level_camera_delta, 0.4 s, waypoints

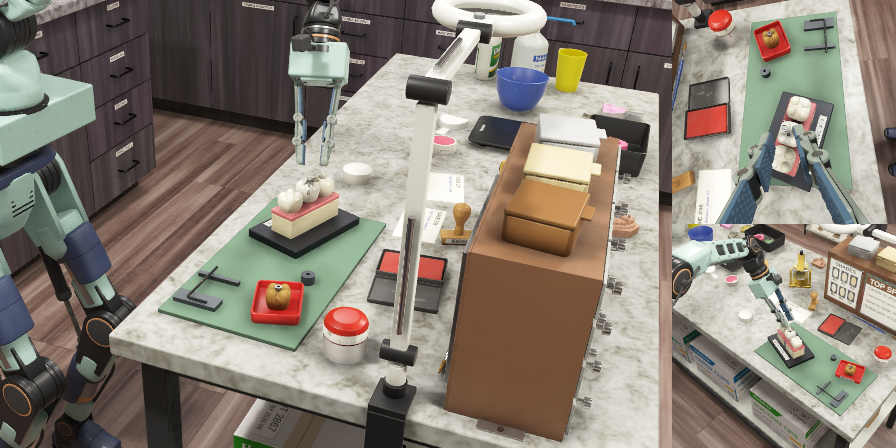R -9 553 1248, -3 87 -50, -99 4 12, 27. Base. Camera 701, 3 48 88, 100 -5 0

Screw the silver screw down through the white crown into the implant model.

R500508496499495503497 B500500500
